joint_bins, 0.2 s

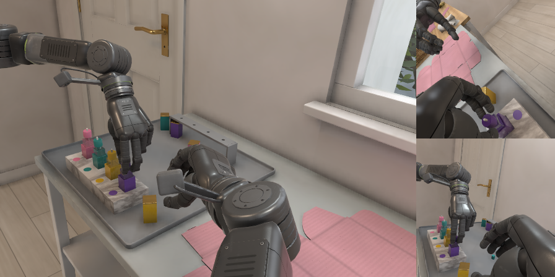R joints 57 78 -53 115 147 -38 -40, 431 -184 159, -9 71 -70, 66 57 50, 36, tips 15 21 124, 21 72 125, 4 72 125, -12 73 122, -28 75 109. L joints 98 32 -88 98 111 -62 -39, 458 15 96, 0 1 -100, 16 99 1, 21, tips 15 -29 124, 24 -65 125, 6 -64 125, -10 -43 56, -22 -41 51. Torso joints 183. Base. Camera 149 -551 472, 62 65 -44, 74 -68 5

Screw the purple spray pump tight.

127 128 128 127 128 128 127 97 128 128 128 128 128 128 128 128 128 128 128 128 128 128 128 145 136 106 154 84 158 220 60 128 129 128 127 128 128 128 127 128 128 128 131 128 129 131 129 128 128 128
